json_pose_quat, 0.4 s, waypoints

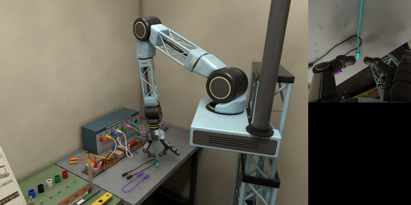R 413 -202 54, -13 9 -99, -89 -46 8, 20, tips 0 -23 158, 30 123 158, 0 21 160, -30 122 159. Base. Camera 78 1042 832, 26 -91 -32, -96 -28 1
{"arm": {"position": [0.413, -0.202, 0.054], "rotation": [0.004, -0.850, 0.521, 0.080], "gripper": 0.020, "thumb": [0.000, -0.023, 0.158], "index": [0.030, 0.123, 0.158], "middle": [0.000, 0.021, 0.160], "ring": [-0.030, 0.122, 0.159]}, "base": [0.000, 0.000, 0.000]}

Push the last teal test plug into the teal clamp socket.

{"arm": {"position": [0.404, -0.184, 0.019], "rotation": [0.004, -0.850, 0.520, 0.080], "gripper": 0.024, "thumb": [0.000, -0.025, 0.158], "index": [0.030, 0.125, 0.157], "middle": [0.000, 0.023, 0.160], "ring": [-0.030, 0.125, 0.156]}}
